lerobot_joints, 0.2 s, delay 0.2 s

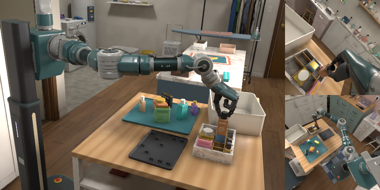R joints 81 109 -79 55 87 -55 7, 215 -857 189, 3 -3 -100, 51 -86 4, 9, tips 15 31 124, 15 63 125, 7 45 62, -10 43 56, -22 41 51. Torso joints 657. Base. Camera -724 -1141 618, 76 54 -37, 59 -80 4
{"j1.pos": 80.9, "j2.pos": 108.7, "j3.pos": -78.7, "j4.pos": 54.5, "j5.pos": 86.9, "j6.pos": -54.6, "j7.pos": 6.7, "grip.pos": 9, "thumb_x.pos": 15.1, "thumb_y.pos": 30.5, "thumb_z.pos": 124.3, "index_x.pos": 15.1, "index_y.pos": 63.4, "index_z.pos": 125.3, "middle_x.pos": 6.6, "middle_y.pos": 45.0, "middle_z.pos": 62.5, "ring_x.pos": -10.0, "ring_y.pos": 43.0, "ring_z.pos": 55.7, "little_x.pos": -21.8, "little_y.pos": 41.5, "little_z.pos": 50.9, "t1.pos": 657.0, "forward.pos": 0.0, "left.pos": 0.0, "turn_left.pos": 0.0}

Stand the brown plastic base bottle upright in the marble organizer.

{"j1.pos": 81.0, "j2.pos": 109.2, "j3.pos": -82.4, "j4.pos": 56.8, "j5.pos": 87.2, "j6.pos": -51.2, "j7.pos": 9.7, "grip.pos": 0, "thumb_x.pos": 17.1, "thumb_y.pos": 49.9, "thumb_z.pos": 118.3, "index_x.pos": 18.8, "index_y.pos": 45.1, "index_z.pos": 119.3, "middle_x.pos": 6.6, "middle_y.pos": 45.0, "middle_z.pos": 63.2, "ring_x.pos": -10.1, "ring_y.pos": 43.3, "ring_z.pos": 55.5, "little_x.pos": -21.4, "little_y.pos": 41.5, "little_z.pos": 50.9, "t1.pos": 657.0, "forward.pos": -0.1, "left.pos": 0.0, "turn_left.pos": 0.0}
